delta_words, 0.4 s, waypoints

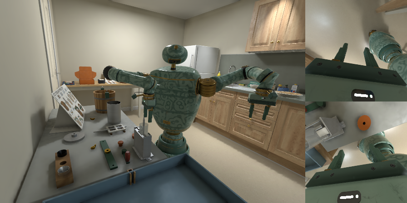R -15 322 807, 0 100 0, -35 0 94, 76. L 576 249 713, 1 100 0, -91 1 42, 50. Base. Camera 1232, 1 26 97, 100 -5 0

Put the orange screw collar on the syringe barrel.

R left 66 down 100 away 27 ccw 3 tipright 1 L right 0 tipaway 0 B500500500
